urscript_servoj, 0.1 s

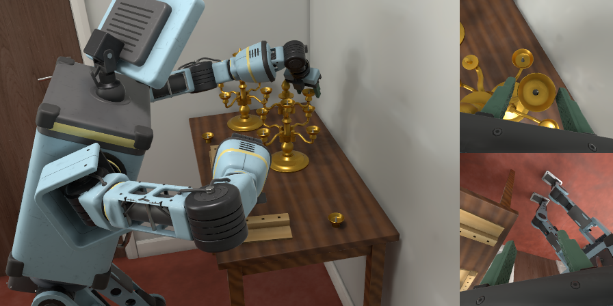R joints 132 48 -106 128 -65 73 -60, 333 -146 253, -25 20 -95, -72 -70 4, 60. L joints 104 35 -64 57 41 -90 63, 708 450 279, 34 44 -83, 76 -65 -3, 59. Torso joints 434. Base. Camera 249 -1234 1055, 9 86 -50, 99 -14 -8
servoj([2.2976, 0.8321, -1.8510, 2.2322, -1.1287, 1.2725, -1.0458]) # right
rq_move(116) # right
servoj([1.8188, 0.6158, -1.1125, 0.9873, 0.7099, -1.5685, 1.0934]) # left
rq_move(117) # left
set_torso([0.434])
set_base([0.000, 0.000, 0.0000])

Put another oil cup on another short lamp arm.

servoj([2.2980, 0.8329, -1.8511, 2.2332, -1.1288, 1.2724, -1.0456]) # right
servoj([1.8301, 0.6231, -1.1057, 1.0255, 0.7127, -1.6062, 1.1041]) # left
set_base([0.000, 0.000, -0.0002])
